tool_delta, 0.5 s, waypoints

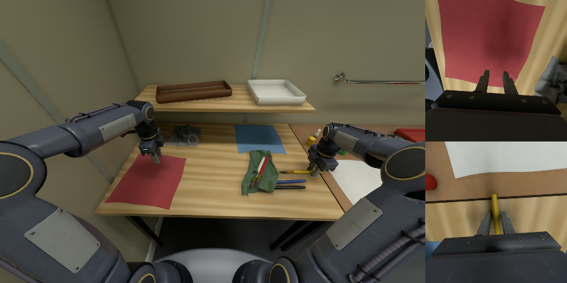R 455 535 388, 7 100 0, 0 0 -100, 24. L -234 458 403, 0 100 0, 0 0 100, 30. Base. Head 0 42. Camera 549, 0 67 74, 100 0 0

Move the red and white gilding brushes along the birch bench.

R500500478500492496500 L500500500 B500500500 E500500
